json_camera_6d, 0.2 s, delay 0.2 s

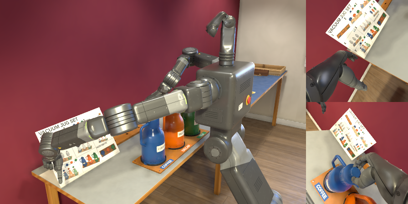R -4 66 1412, 2 95 33, -98 -5 21, 28, tips 14 25 124, 25 67 126, 5 68 125, -10 42 56, -22 42 51. L -402 307 1118, 3 94 33, 41 29 -87, 92, tips 15 6 125, 23 -101 125, 6 -100 125, -10 -41 66, -21 -39 59. Base. Camera 811, -2 -94 -33
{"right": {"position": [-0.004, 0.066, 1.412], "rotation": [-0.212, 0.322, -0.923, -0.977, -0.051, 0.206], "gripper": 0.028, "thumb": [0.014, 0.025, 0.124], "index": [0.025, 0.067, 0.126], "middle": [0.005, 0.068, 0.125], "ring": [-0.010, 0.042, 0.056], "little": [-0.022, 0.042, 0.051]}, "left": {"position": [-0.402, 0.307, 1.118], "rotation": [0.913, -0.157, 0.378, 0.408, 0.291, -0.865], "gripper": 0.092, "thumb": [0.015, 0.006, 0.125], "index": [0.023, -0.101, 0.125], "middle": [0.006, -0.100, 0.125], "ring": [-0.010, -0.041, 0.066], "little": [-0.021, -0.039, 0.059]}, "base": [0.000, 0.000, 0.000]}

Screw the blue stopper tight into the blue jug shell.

{"right": {"position": [-0.004, 0.068, 1.413], "rotation": [-0.876, 0.183, -0.446, -0.481, -0.277, 0.832], "gripper": 0.011, "thumb": [0.021, 0.065, 0.106], "index": [0.021, 0.043, 0.117], "middle": [0.005, 0.048, 0.117], "ring": [-0.011, 0.042, 0.056], "little": [-0.021, 0.041, 0.051]}, "left": {"position": [-0.403, 0.307, 1.118], "rotation": [0.913, -0.156, 0.378, 0.408, 0.290, -0.865], "gripper": 0.092, "thumb": [0.015, 0.007, 0.124], "index": [0.023, -0.100, 0.126], "middle": [0.006, -0.101, 0.125], "ring": [-0.010, -0.041, 0.065], "little": [-0.021, -0.040, 0.059]}, "base": [0.000, 0.000, 0.000]}
